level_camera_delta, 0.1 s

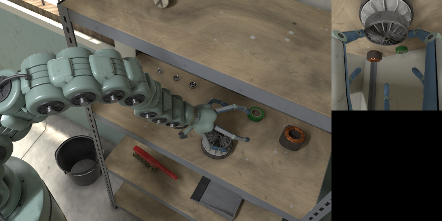R 254 877 625, 74 62 26, 27 -63 73, 145, tips 0 -83 191, 76 -25 191, 45 61 192, -45 62 192, -73 -24 193. Camera 984, 3 79 62, 100 -3 0

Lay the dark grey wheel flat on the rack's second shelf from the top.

R500485500500500500492t500506501i494503501m498498500r502498500l503501500
